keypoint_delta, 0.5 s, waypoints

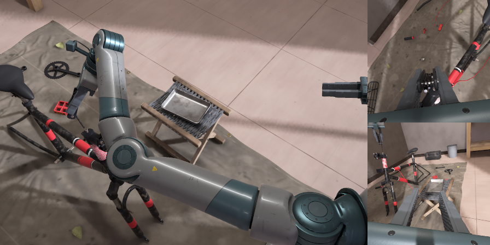R 534 1009 877, -94 26 23, 31 33 89, 45. L -344 888 697, -55 81 -20, -7 20 98, 28. Camera 1596, 1 81 58, 100 -1 0

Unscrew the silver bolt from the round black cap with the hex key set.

R500500500 L481489436544502587516521647
